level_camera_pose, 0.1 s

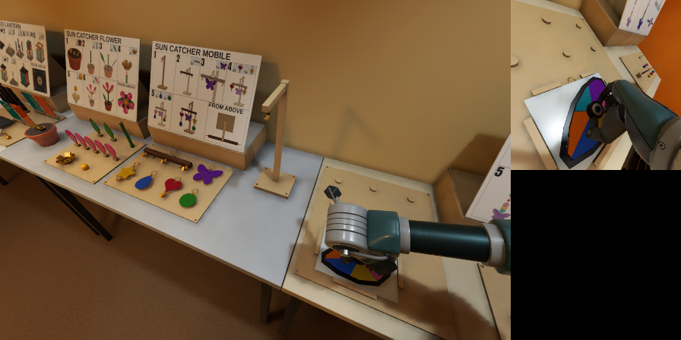R 257 528 220, -2 100 1, 99 2 10, 17, tips 16 24 106, 17 69 107, 7 43 67, -9 41 60, -21 40 55. Base. Camera 538, 0 70 71, 100 0 0
R564632305498600501599502510017t500500500i500500500m500500500r500500500l500500500 B500500500

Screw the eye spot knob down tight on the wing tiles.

R564632305499600501591501459003t502509497i501491497m500500497r499500497l500500498
